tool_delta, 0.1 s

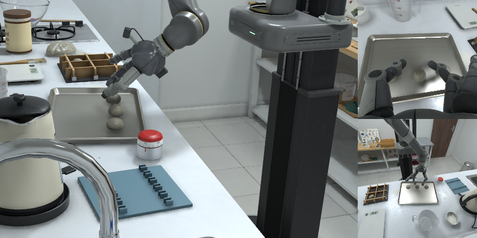R -164 549 1567, -75 66 6, 3 -5 100, 54, tips 0 -40 176, 30 125 157, 0 38 178, -30 125 157. Camera 643, 2 38 93, 100 -4 0

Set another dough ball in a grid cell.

R488454486505500497499t500499500m500500500r500501500
